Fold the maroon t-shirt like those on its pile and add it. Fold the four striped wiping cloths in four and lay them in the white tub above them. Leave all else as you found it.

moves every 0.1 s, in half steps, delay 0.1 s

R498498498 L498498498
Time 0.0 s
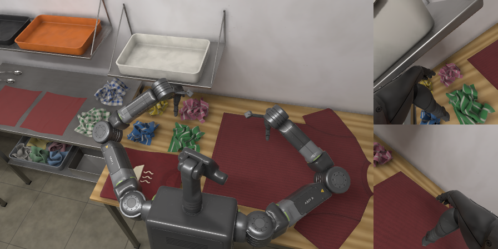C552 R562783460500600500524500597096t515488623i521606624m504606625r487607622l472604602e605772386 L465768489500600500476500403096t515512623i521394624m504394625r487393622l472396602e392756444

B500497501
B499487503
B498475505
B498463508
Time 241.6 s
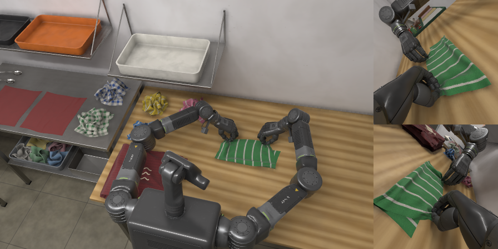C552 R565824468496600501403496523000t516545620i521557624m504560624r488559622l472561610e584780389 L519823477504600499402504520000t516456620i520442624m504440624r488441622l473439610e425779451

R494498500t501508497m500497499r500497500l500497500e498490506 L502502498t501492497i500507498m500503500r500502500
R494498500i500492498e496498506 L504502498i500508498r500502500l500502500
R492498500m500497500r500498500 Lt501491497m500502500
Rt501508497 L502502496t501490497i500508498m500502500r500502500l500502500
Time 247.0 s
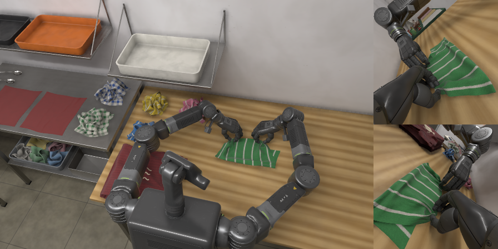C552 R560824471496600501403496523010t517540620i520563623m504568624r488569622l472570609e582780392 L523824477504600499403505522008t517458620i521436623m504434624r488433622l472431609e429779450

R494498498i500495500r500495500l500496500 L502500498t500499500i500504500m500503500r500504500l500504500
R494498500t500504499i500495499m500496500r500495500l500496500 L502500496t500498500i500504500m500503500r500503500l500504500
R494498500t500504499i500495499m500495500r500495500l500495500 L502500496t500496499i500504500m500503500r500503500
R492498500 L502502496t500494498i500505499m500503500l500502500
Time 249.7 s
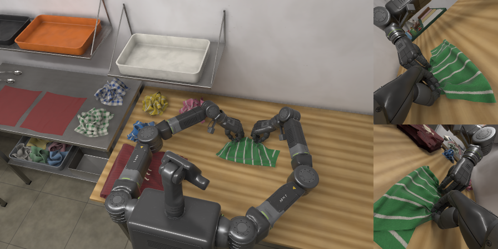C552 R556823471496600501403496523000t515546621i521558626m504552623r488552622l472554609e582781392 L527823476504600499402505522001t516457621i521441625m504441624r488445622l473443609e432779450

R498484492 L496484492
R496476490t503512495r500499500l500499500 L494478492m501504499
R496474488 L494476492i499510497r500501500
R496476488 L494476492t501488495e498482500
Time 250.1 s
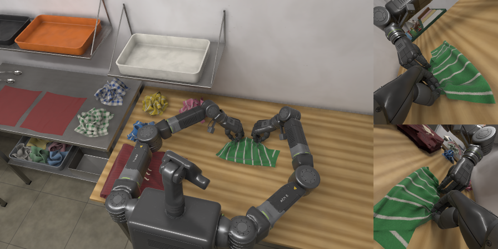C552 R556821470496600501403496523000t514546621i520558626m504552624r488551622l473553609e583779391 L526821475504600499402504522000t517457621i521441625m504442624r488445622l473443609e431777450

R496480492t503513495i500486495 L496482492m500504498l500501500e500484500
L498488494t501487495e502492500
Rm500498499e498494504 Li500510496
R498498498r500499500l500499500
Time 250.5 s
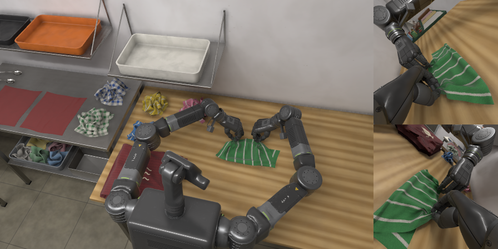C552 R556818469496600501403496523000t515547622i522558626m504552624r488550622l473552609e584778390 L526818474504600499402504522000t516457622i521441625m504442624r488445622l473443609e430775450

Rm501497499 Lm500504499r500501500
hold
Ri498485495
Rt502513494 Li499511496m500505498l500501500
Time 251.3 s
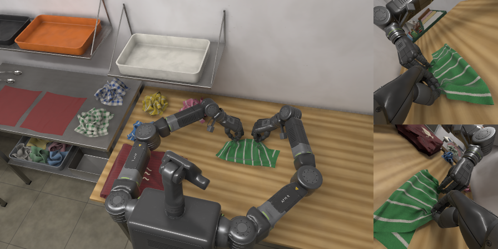C552 R556818469496600501403496523000t515547622i521557626m505552624r488549622l472551609e584778390 L526818474504600499402504522000t516457622i521441625m504443625r488446622l473445609e430775450

Lt501487494
hold
R498496498
R500492494 L498492496
R500484490 L498484494
R504472484 L500474488
R504464480 L500466484
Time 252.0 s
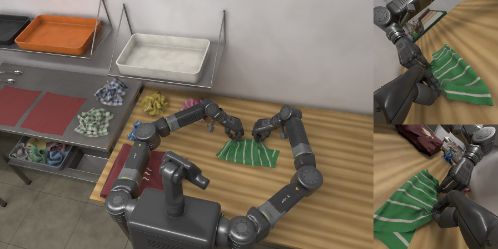C552 R557817468496600501403496523000t515547622i521557626m504552624r488549622l472550609e585777389 L526816473504600499402504522000t516457622i521441625m504443625r488446622l473445609e430773450

R506458480 L500458484
R506454480 L502454484
R508450480500502500500 L502450484500496500500
R508450478500506500500 L504450484500494500500
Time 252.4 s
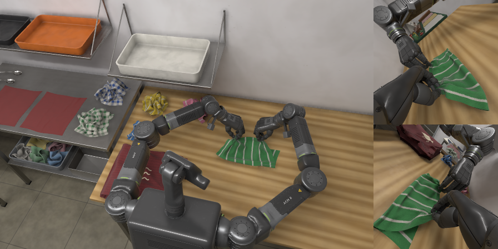C552 R558809464496600501403496524000t515547622i521557626m504552624r488549622l472550609e587774386 L527809470504600499402504522000t516457622i521441625m504443625r488446622l473445609e430769450

R508446478500510500500 L502444484500490500500
R508442480500512500500e510474482 L502442484500488502500
R506438480500512500500e510470482 L504438484500486502500
R506434480500514498500 L504436484500486500500e504454492
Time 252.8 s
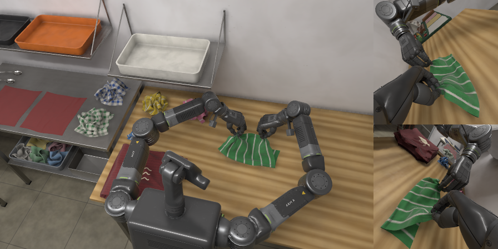C552 R561798461496600501405496530000t515547622i521557626m504552624r488549622l472550609e589769381 L528798468503600499401503515000t516457622i521441625m504443625r488446622l473445609e430762450

R506444484498512500500 L504444486500486500500
R504454488500508500500 L502454490502490500500
R500476492 L500472494
hold
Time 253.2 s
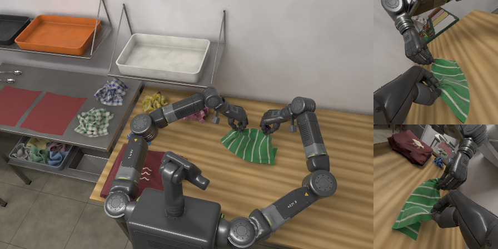C552 R562788458497600502407496537000t515547622i521556626m504552624r488549622l472550609e590765379 L529788465503600500400503507000t516457622i521441625m504443625r488446622l473445609e430756448

R498496500
hold
R498496498
hold
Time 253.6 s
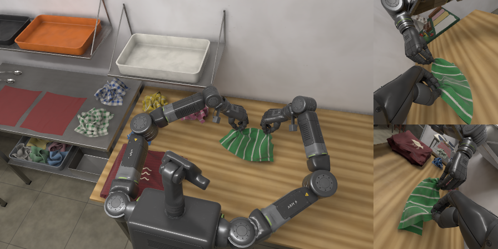C552 R562788458497600501407496536000t515547622i521556626m504552624r488549622l472550609e590765379 L529788465503600500400503507000t516457622i521441625m504443625r488446622l473445609e430756448

hold
hold
hold
hold
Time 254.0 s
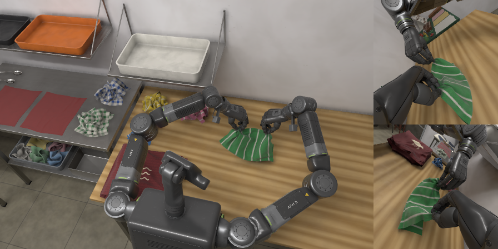C552 R562788458497600501407496536000t515547622i521556626m504552624r488549622l472550609e590765379 L529788465503600500400503507000t516457622i521441625m504443625r488446622l473445609e430756448

hold
hold
R496498486 L494500490
R496498472 L492502478
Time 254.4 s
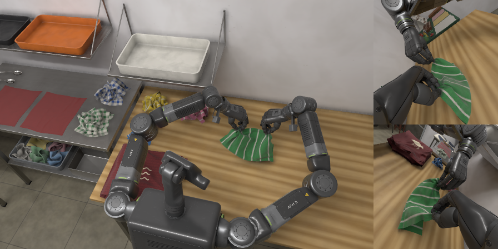C552 R562788457497600501407496536000t515547622i521556626m504552624r488549622l472550609e591765378 L529788465503600500400503507000t516457622i521441625m504443625r488446622l473445609e430756448

R497498456 L489506464
R497496448 L485508458
R495498444 L483512460
R491500444 L485518462
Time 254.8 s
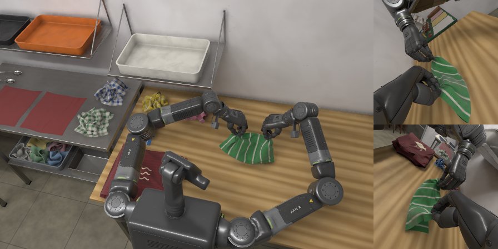C552 R562788448497600502407496537000t515547622i521556626m504552624r488549622l472550609e595767370 L527790458503600501400503507000t516457622i521441625m504443625r488446622l473445609e426756449

R489506446 L484522468e480502504
R489510448 L486526470
R489516452 L484530476
R487520454 L484536478498500500500
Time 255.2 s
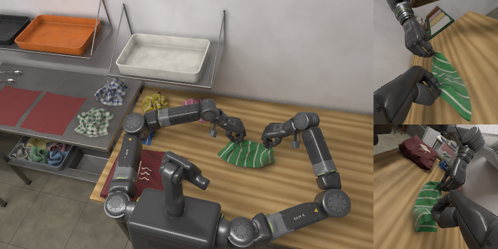C552 R560790438497600502407497536000t515547622i521556626m504552624r488549622l472550609e598769360 L525795452503600500400503507000t516457622i521441625m504443625r488446622l473445609e422757450

R489520464 L486532484
R492516472 L490524490
R494508484 L494512494
hold
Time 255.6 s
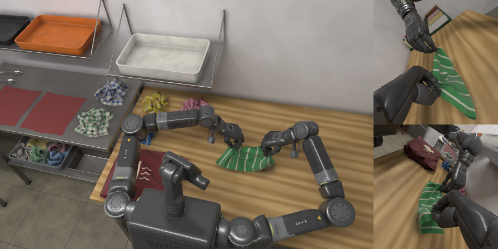C552 R559794432497600502407496536000t515547622i521556626m504552624r488549622l472550609e599771354 L523801450503600500400503506000t516457622i521441625m504443625r488446622l473445609e420759451

hold
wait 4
R498504508500498500500 L494504504
R498514518500496500500 L492512508502498500500
R498526530500492500500 L488522516
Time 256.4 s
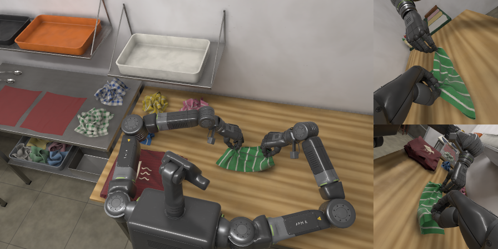C552 R559795433496600501407496536000t515547622i521556626m504552624r488549622l472550609e599771356 L523802450503600500400503507000t516457622i521441625m504443625r488446622l473445609e419760451

R497532538500488500500e491504540 L486526520500496500500
R497536542500486498500 L484528522
R495536542500486498500 L484526520500496500500
R495534540500488500500 L486524518e488512502
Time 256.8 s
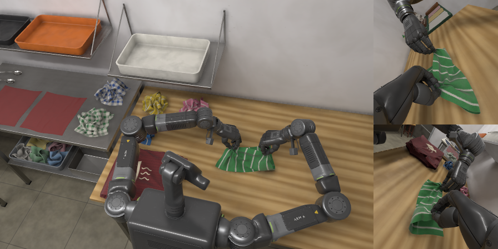C552 R559802441497600501404497528000t515547622i521556626m504552624r488549622l472550609e597773364 L520807454503600500400503504000t516457622i521441625m504443625r488446622l473445609e417764452

R495534538500488500500 L486524518500498498500e490510502
R495532538502488500500 L486524518500498500500e490514502
R495532540502488498500 L486524516500496500500e492516502
R495532538502490498500 L488522516
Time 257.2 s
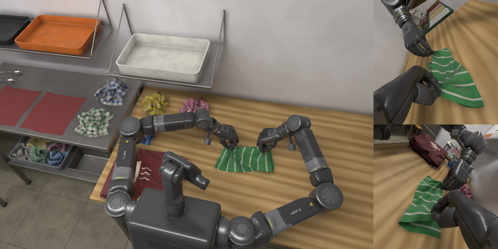C552 R558809448496600501402496520000t515547622i521556626m504552624r488549622l472550609e594775373 L518812458503600500400503503000t516457622i521441625m504443625r488446622l473445609e414766452

R495530538500490498500 L488522514
R493528536500490500500 L488522514500498500500
R493528536500490500500 L488520514
R494528534502490500500 L490518514500498500500
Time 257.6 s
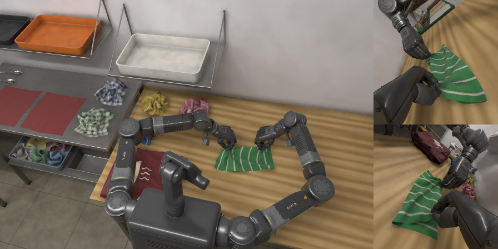C552 R557815456496600500401496513000t515547622i521556626m504552624r488549622l472550609e589778382 L516817461503600500400503501000t516457622i521441625m504443625r488446622l473445609e413769452

R494526532502492500500 L490518510500498500500
R494520526500492500500 L492514508
R496514520500494498500 L492510506502498500500
R496506510
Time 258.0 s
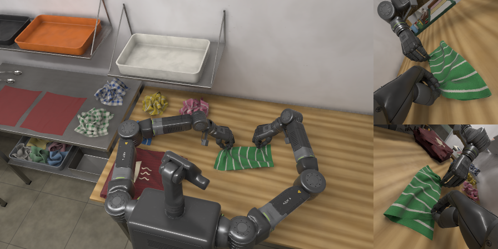C552 R557821462496600500400496507000t515547622i521556626m504552624r488549622l472550609e585779388 L514821463503600500400503500000t516457622i521441625m504443625r488446622l473445609e412771453

hold
hold
hold
hold
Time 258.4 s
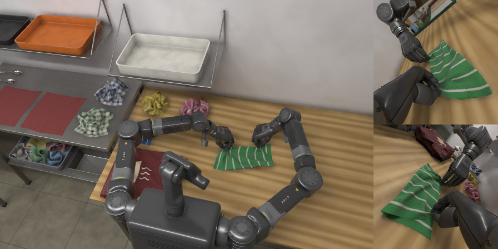C552 R556821463497600501400497506000t514547622i521556626m504552624r488549622l472550609e584779389 L514821464503600501400503499000t516457622i521441625m504443625r488446622l473445609e411771453

R500502500500498502500 L498502500500502498500
R500506502 L498506502500504496500
R500508504500498504500 L498510502500504496500
R500506504 L498508502498504496500t501487495
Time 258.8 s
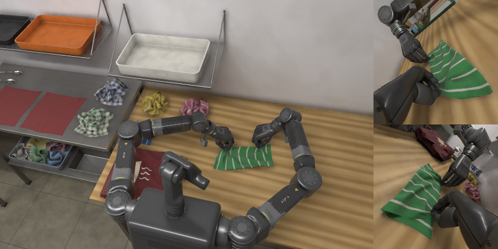C552 R557823464495600500400495505000t514547622i521556626m504552624r488549622l472550609e583780390 L514823464505600501400505501000t516457622i521441625m504443625r488446622l473445609e411772453

R500504502500498502500t502507497i500490496m500499499r500502500l500502500 L496504500500504498500t500492497i499509498m500503499r500499500l500499500
R500502500t501497501i500496498m500502501r500506500l500505500 L494502500500502500500t499502501i500503500m500499500r500495500l500495500
R502502500t500488502i500503499m500507501r500506499l500509500 L494502500t499510502i500499500m500497500r500493500l500494500
Rt500488503i499501499m500505501r500507500l499507500 L492502500t499511503i500498500r500494500l500494500
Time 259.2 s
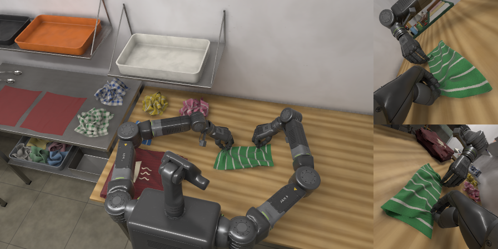C552 R557823464494600500400494504000t514545622i522557626m504554625r488553622l472555609e583781391 L514823464506600500400506503003t516459623i521441626m504442625r488442622l473441609e411774453

R504500498t501485503i499505500m500507501r500508500l500506500 L492500500t499513502i500496500m500495501r500495500l500494500
Rt501488502i500504500m500503500l500505500 L492500500t500507501i500497500m500497501l500496500
R504500498t501486502i500506500m500504500r500506500l501506500 L492500500t500508500i500495499m500496500r500496500l500495500
R504502498i500502500r500503500l500504500 Lm500498500r500498500l500498500
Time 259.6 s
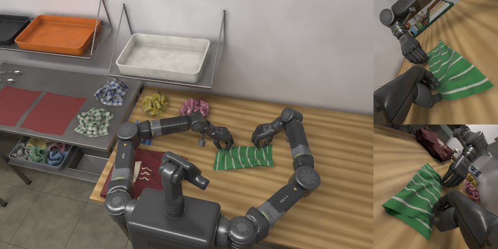C552 R558823464494600500400494504013t515533624i521562625m504560625r488561621l472563609e583781391 L513823464506600500400506503017t515469624i521436625m504437626r488437622l473435609e410774453

R504502498t500488501i500502500m500504500r500503500l500504500 L492500498t500509501i500494500m500496500r500496500l500496500
R504502498t500488501i500502500m500504500r500503500l500503500 L492500498t500508501m500496500r500496500l500497500
R504502498t500488501r500503500l500503500 L492500498t501509501m500496500r500495500l500496500
R504502498t500489500i500503500m500503500r500504500l500503500 L492502498t501509500m500497500r500496500l500497500
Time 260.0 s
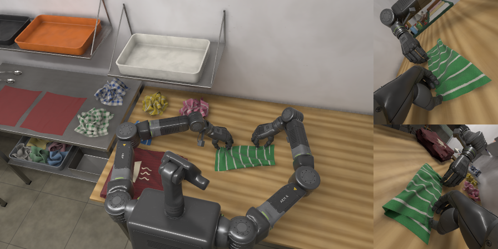C552 R559823464494600500400494504024t516526624i521565625m504565625r488565622l472567609e583780391 L512823464505600500400505503029t515475624i521430625m504433625r488432622l473430609e409774453

R504504498 L492502498t501509500i500498500m500496500r500496500l500496500
R504504498t499492500i500503500m500503500r500503500l500503500 L492502500t501508500r500497500
R504502496t499494501 L492502500t501508500i500497500m500496500r500497500l500496500
R504502496t499493501i500503500m500503500r500503500l500503500 Lt500508500i500496500m500496500r500496500l500496500
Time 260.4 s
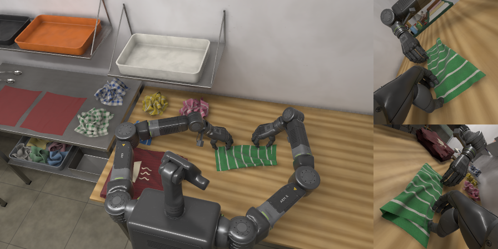C552 R559823464494600500400494504032t515521624i521568625m504568625r488569622l472570609e583780391 L511823465505600500400505503038t515481624i521428625m504429625r488428622l473426609e408774452

R504502498t500494501r500502500 L492502498t500508500m500496500l500496500
R504502498t500496501
Rt500502500i500498500m500499500r500496500l500496500 L494502498t500504501r500499500
Rt501508499i500495499m500497499r500493500l500494500 L496500498t500501501m500501500r500501500l500501500
